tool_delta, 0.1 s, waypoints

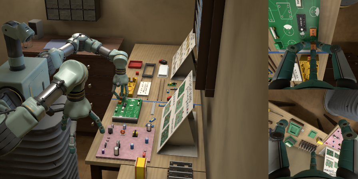R -193 666 954, 0 100 0, 14 0 99, 142, tips 0 -82 147, 71 41 147, -71 41 147. L -82 941 1747, -1 100 -5, -93 -3 -37, 15, tips 0 16 147, 14 -8 147, -13 -7 147. Base. Camera 984, 0 46 89, 100 0 0

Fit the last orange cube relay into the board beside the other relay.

R500500500500500500500 L500500504500500500486t500497498i496504497m502502499 B500500500
